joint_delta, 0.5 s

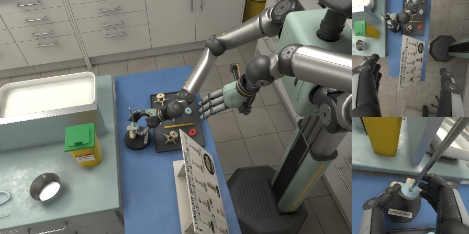R joints 48 27 -84 78 15 -57 145, 732 -143 129, 84 -13 -52, 5 -94 33, 38, tips 0 -30 145, 23 26 146, 0 26 146, -23 28 147. L joints 1 142 34 138 -34 38 -172, 393 147 541, 25 -26 -93, -97 -4 -25, 126, tips 0 76 145, 23 -74 147, 0 -74 147, -23 -74 147. Torso joints 934. Base. Camera 572 718 1274, -3 -61 -79, -99 10 -4

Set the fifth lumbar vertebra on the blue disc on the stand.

R500499500500500500500510t500496500i500506500m500506500r500504500 B500500500
